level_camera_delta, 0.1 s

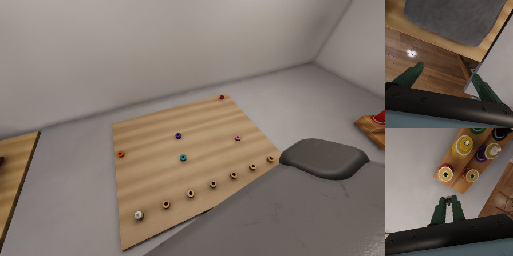R 626 291 313, -1 100 0, 78 1 -63, 14. L -544 237 -147, 0 100 0, 87 0 50, 110. Base. Head -30 50. Camera 418, 0 77 64, 100 0 0

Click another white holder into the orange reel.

R549499489500507499486 L500500500 B500500500
